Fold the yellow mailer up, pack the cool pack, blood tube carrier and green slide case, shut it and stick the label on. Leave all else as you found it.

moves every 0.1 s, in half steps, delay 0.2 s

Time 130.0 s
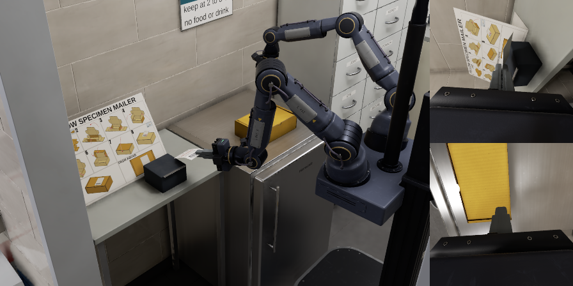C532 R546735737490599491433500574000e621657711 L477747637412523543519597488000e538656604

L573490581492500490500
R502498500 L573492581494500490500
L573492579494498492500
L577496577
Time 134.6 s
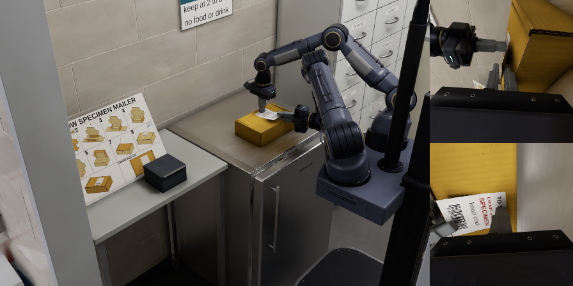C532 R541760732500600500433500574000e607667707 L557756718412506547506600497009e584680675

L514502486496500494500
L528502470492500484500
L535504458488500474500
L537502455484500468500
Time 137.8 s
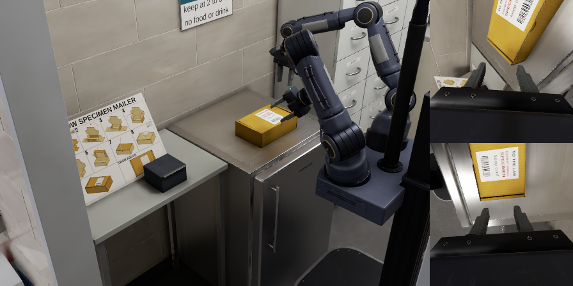C532 R566727739493600494433500574061e636646708 L550737688434567535559575469073e561643620

hold
L502498498
R502498498
hold
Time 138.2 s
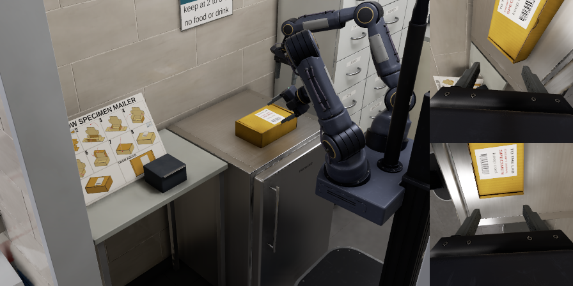C532 R566727740494600494433500574080e636646708 L550737688434567535559574469080e561643620

hold
hold
hold
hold
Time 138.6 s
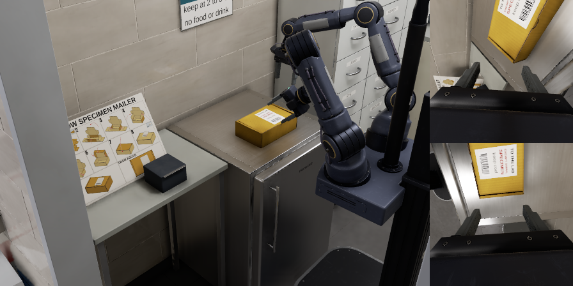C532 R566727740494600494433500574080e636646708 L550737688434567535559574469080e561643620

hold
hold
hold
hold
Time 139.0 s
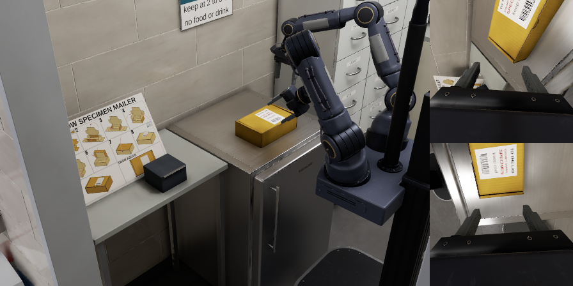C532 R566727740494600494433500574080e636646708 L550737688434567535559574469080e561643620

done
